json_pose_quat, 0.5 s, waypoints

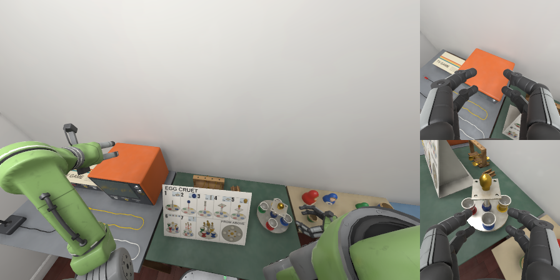R 272 -489 938, 56 53 -64, 70 -71 3, 62, tips 18 -39 147, 18 39 147, -18 38 147, -18 -38 147. L 506 315 1304, 76 12 -64, 15 -99 0, 46, tips 18 31 146, 18 -32 146, -18 -31 147, -18 31 146. Base. Camera 112 -16 1679, 72 -11 -69, -16 -99 0
{"right": {"position": [0.272, -0.489, 0.938], "rotation": [0.147, -0.834, -0.350, -0.400], "gripper": 0.062, "thumb": [0.018, -0.039, 0.147], "index": [0.018, 0.039, 0.147], "middle": [-0.018, 0.038, 0.147], "ring": [-0.018, -0.038, 0.147]}, "left": {"position": [0.506, 0.315, 1.304], "rotation": [0.034, -0.904, -0.068, -0.421], "gripper": 0.046, "thumb": [0.018, 0.031, 0.146], "index": [0.018, -0.032, 0.146], "middle": [-0.018, -0.031, 0.147], "ring": [-0.018, 0.031, 0.146]}, "base": [0.000, 0.000, 0.000]}

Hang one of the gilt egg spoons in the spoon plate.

{"right": {"position": [0.317, -0.421, 1.016], "rotation": [0.074, -0.773, -0.544, -0.317], "gripper": 0.058, "thumb": [0.018, -0.037, 0.147], "index": [0.018, 0.038, 0.147], "middle": [-0.018, 0.037, 0.147]}, "left": {"position": [0.507, 0.318, 1.303], "rotation": [0.033, -0.904, -0.068, -0.421]}}
